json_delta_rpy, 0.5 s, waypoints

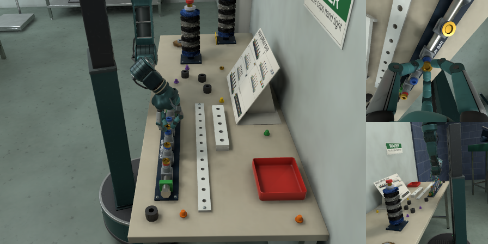R 76 -379 120, 0 0 -100, -96 27 0, 19, tips 0 -18 152, 15 9 152, -15 9 152. Base. Camera -111 -1436 895, 19 79 -58, 97 -25 -3

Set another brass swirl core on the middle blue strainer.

{"arm": {"position": {"x": -0.1, "y": -0.3, "z": -12.8}, "rotation": {"roll": -0.1, "pitch": 0.0, "yaw": 0.0}, "grip": 0.03, "thumb": {"thumb_x": 0.0, "thumb_y": 7.2, "thumb_z": -3.1}, "index": {"index_x": -8.2, "index_y": -6.1, "index_z": -4.1}, "middle": {"middle_x": 8.2, "middle_y": -6.1, "middle_z": -4.1}}}
